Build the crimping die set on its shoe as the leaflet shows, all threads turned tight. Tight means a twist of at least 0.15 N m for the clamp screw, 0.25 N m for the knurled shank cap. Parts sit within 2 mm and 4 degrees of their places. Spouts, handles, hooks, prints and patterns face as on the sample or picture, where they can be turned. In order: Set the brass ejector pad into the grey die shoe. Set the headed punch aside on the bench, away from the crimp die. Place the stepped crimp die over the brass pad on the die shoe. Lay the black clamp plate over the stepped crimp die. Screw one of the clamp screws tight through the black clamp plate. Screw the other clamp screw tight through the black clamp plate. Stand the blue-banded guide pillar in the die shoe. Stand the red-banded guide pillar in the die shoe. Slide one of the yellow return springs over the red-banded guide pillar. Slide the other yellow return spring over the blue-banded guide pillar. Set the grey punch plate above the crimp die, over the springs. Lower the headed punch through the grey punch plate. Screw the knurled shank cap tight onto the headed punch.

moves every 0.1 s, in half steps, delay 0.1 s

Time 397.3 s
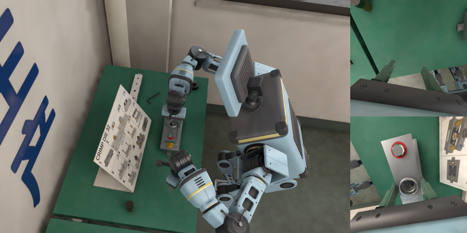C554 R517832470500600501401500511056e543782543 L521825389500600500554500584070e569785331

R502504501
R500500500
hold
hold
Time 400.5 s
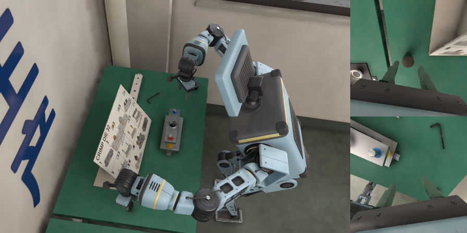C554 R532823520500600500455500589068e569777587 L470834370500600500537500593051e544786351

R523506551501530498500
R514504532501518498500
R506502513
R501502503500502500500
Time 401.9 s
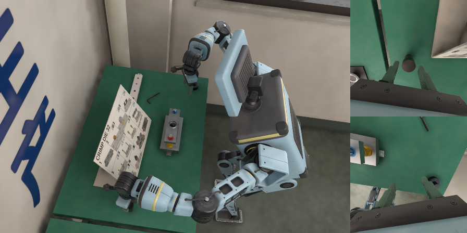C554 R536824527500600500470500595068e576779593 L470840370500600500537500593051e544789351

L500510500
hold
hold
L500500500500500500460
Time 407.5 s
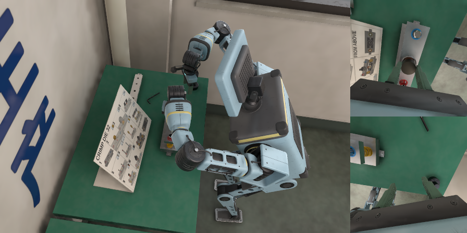C554 R536824527500600500470500595068e576779593 L515824471499600499599501489036e531774396

L500514500
hold
L502500501
hold
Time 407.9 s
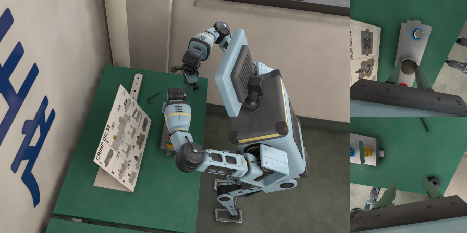C554 R536824527500600500470500595068e576779593 L515826471499600499599501489036e530775396

hold
L500502500500500500513
hold
L500500500
hold
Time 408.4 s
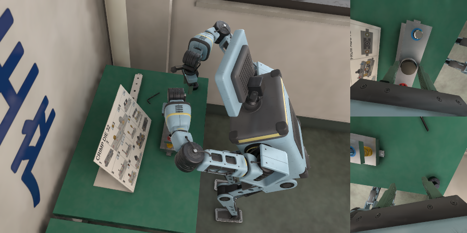C554 R536824527500600500470500595068e576779593 L515826471499600499599501489049e530775396

L500500500
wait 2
R504502509500494500500 L500488500
R506506520500484500500 L501474498500498500500
R513512536500472500500 L507466488500486500500
R518518548500460500500 L513468475500472500500
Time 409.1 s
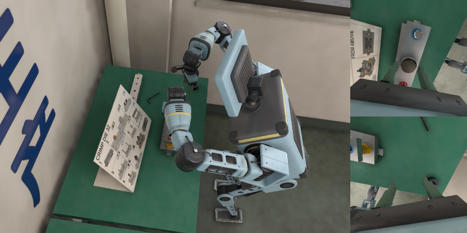C554 R537825530500600500462500592068e579782596 L516823470499600499600501491049e531773395

R523520556500452500500 L518474462500458500500e515472463
R524520561500448500500 L523480451500448500500
R525520564500448500500 L526486446500444500500
R525518564502448501500 L526492446500444500500
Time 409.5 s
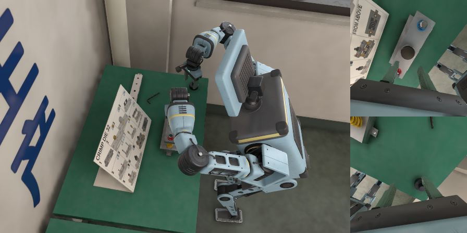C554 R541829543500600500431500573068e591789603 L520817461499600500597501524049e535768385

R524512561503448499500 L524496444498444499500
R521508555501452498500 L523502442498444499500
R515514542500464500500 L523508442500444500500e530486443
R510522527500478500500 L525512443500444500500e529494440
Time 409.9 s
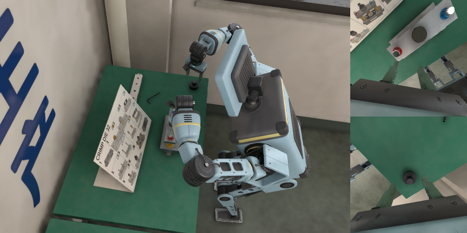C554 R546832556500600500410500544068e602794608 L526817449500600499578501562049e540766372

R506526513501488498500 L525514443500444500500e519518441
R502524504 L524516444500444500500e518524443
R500516500500500500500 L522518443500444500500
L525518443500444500500e528522442
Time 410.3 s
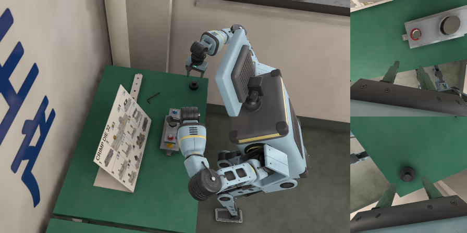C554 R547837558500600500407500536068e604795608 L531821437500600500546500589049e545769359

R500500500 L525516443500444500500e527530444
L525514443500444500500
L524510444500446500500
L524508449497450501500
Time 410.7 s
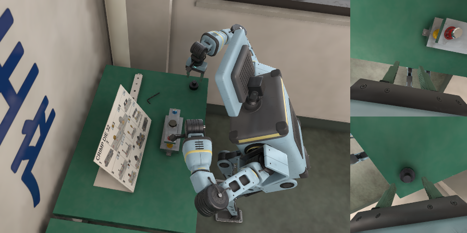C554 R547838558500600500407500536068e604795608 L536824424500600501505499600049e553774347

L519506460497462501500e522526467
L511502474500474500500
L503500488
hold
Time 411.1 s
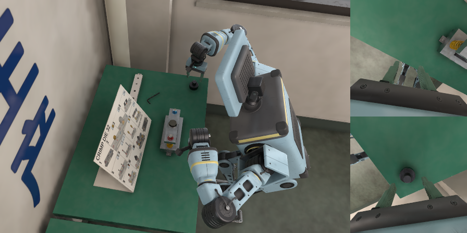C554 R547838558500600500407500537068e604795608 L540825416500600501479499598049e557778341

L500500500
hold
R500502500
R502510497
R505522496e504500500
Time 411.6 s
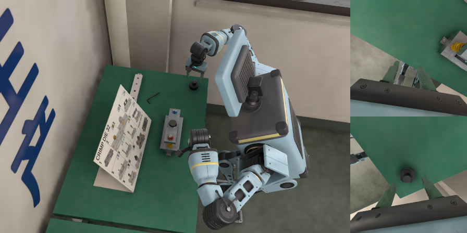C554 R547838558500600500407500537068e604796608 L540825416500600500479500598049e557778341

R504540498e506504501
R501550498 L500500500500498500500
R501548498
R501538498
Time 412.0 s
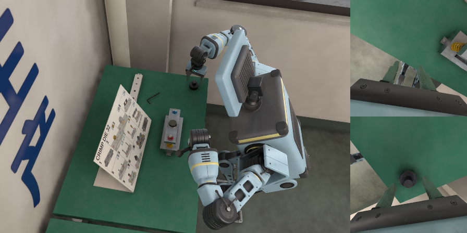C554 R548847557500600500407500537068e605797609 L540825416500600500479500598049e557778341

R502530501
R500522500
R500512500
hold
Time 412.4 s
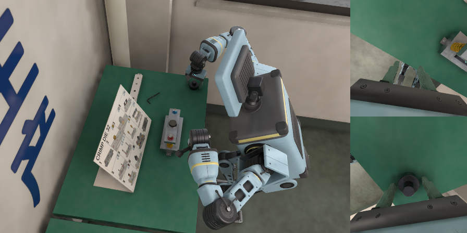C554 R548853557500600500407500537068e605799609 L540825416500600500479500598049e557778341

hold
hold
R500500500500500500460
R500500500500500500460
R500500500500500500460
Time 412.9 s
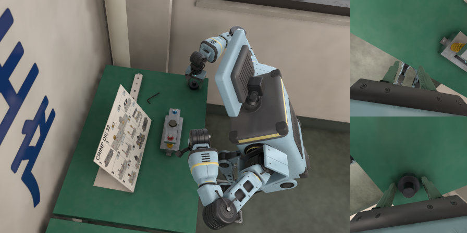C554 R548853557500600500407500537053e606799609 L540825416500600500479500598049e557778341

R500500500500500500460
R500500500500500500490
R500500500500500500490
R500500500500500500490
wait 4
R498484499
R497470493500494500500
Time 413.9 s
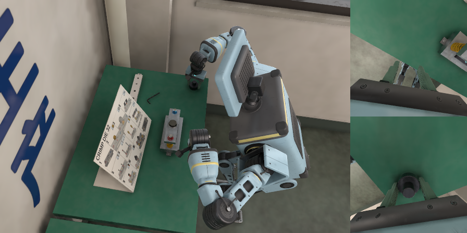C554 R548853557500600500407500537053e605799609 L540825416500600500479500598049e557778341

R492460479500480500500
R486454461500464500500
R480452448500450500500e442470479
R476456439500442500500e436466475
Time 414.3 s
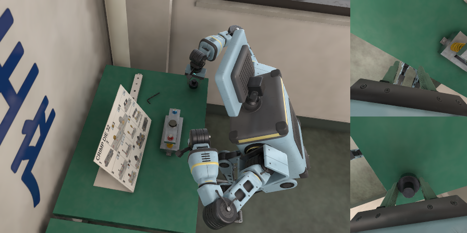C554 R546844551500600500402500518053e597794606 L540825416500600500479500598049e557778341

R476458434500440500500
R476458434500442500500
R476458434500442500500
R475458433500440500500
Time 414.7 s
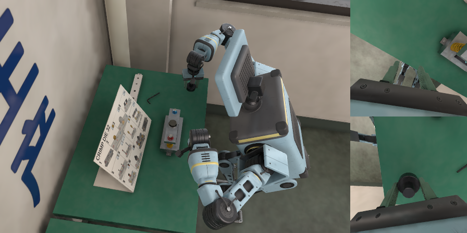C554 R541835537500600500404500473053e582788599 L540825416500600500479500598049e557778341

R475458433500440500500e441470458
R475458433500440500500e443468452
R476460432500440500500e446474451
R476464432500440500500e448478447
